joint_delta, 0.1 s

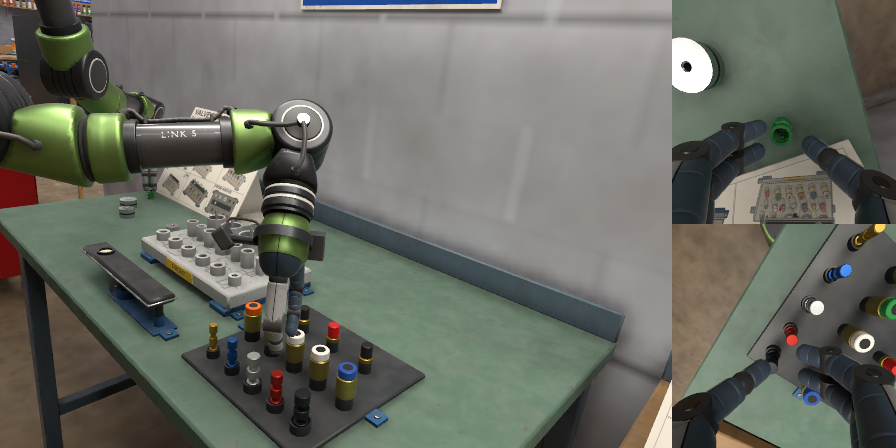R joints -1 5 90 -39 -105 -79, 478 -282 121, 0 0 -100, 30 96 0, 23, tips 0 -20 145, 12 19 146, -12 19 146. L joints 73 14 65 -18 -45 -150, 210 721 37, 0 -4 -100, -7 100 -4, 30, tips 0 24 145, 12 -23 147, -12 -23 147. Torso joints 837. Base. Camera 400 -798 440, 24 92 -32, 97 -23 9

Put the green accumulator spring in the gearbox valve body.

R499500500500499500501t500500500i500500500m500500500 L499503487496510506499t500500501i500500500m500500500 B500500500
